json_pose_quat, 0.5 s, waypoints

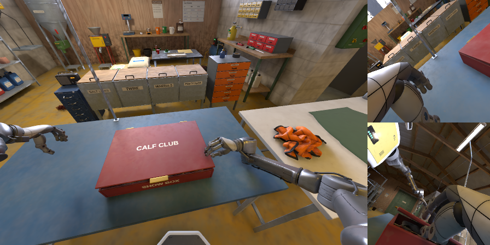R 491 -126 108, -22 85 -48, 2 50 87, 13, tips 16 36 135, 25 65 135, 7 64 135, -11 43 71. L 492 589 183, 0 1 -100, -100 -4 0, 56, tips 13 -15 134, 24 -86 136, 6 -87 135, -11 -88 132. Base. Head 0 42. Camera 138 1 646, 74 0 -67, 0 -100 0
{"right": {"position": [0.491, -0.126, 0.108], "rotation": [0.099, 0.047, -0.860, -0.499], "gripper": 0.013, "thumb": [0.016, 0.036, 0.135], "index": [0.025, 0.065, 0.135], "middle": [0.007, 0.064, 0.135], "ring": [-0.011, 0.043, 0.071]}, "left": {"position": [0.492, 0.589, 0.183], "rotation": [0.002, -0.722, 0.692, 0.001], "gripper": 0.056, "thumb": [0.013, -0.015, 0.134], "index": [0.024, -0.086, 0.136], "middle": [0.006, -0.087, 0.135], "ring": [-0.011, -0.088, 0.132]}, "base": [0.000, 0.000, 0.000], "head": [-0.002, 0.733]}

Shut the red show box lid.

{"right": {"position": [0.493, -0.135, 0.105], "rotation": [0.099, 0.048, -0.860, -0.498], "gripper": 0.000, "thumb": [0.017, 0.041, 0.134]}}
